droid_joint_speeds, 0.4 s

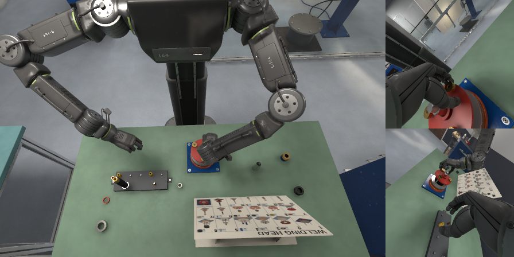R joints 61 77 -99 122 89 -31 -41, 341 -220 205, 0 0 -100, 26 97 0, 37, tips 12 15 105, 20 64 105, 5 64 106, -9 34 55, -18 33 50. L joints 73 22 -122 90 107 -72 -128, 317 113 115, -1 0 -100, 98 -17 -1, 34, tips 13 -15 105, 19 -61 105, 5 -63 105, -8 -34 55, -17 -33 50. Torso joints 857. Base. Camera 651 36 936, -46 -1 -89, 2 100 -2

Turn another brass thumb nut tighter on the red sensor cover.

[0.00, 0.01, 0.00, 0.02, -0.02, 0.00, 0.02, 0.54, 0.000, 0.000, 0.000, 0.000, 0.000, 0.000, 0.000, 0.000, 0.000, 0.000, 0.000, 0.000, 0.000, 0.000, 0.000, -0.01, 0.02, -0.01, 0.07, -0.04, 0.03, 0.06, 0.69, 0.000, 0.000, 0.000, 0.001, -0.009, 0.000, 0.002, -0.005, -0.001, 0.000, 0.000, 0.000, 0.000, 0.000, 0.000, 0.000, 0.001, 0.000, -0.002]
